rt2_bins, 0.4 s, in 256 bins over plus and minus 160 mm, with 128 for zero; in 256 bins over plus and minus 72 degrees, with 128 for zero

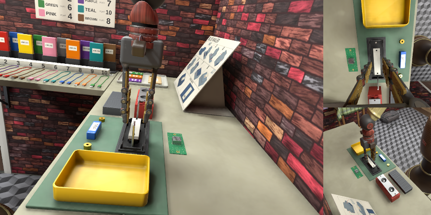R 681 139 74, 0 0 -100, -93 -36 0, 35. Camera 884 -328 286, -27 90 -35, 94 33 12

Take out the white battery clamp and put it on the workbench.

0 128 128 116 128 128 128 187
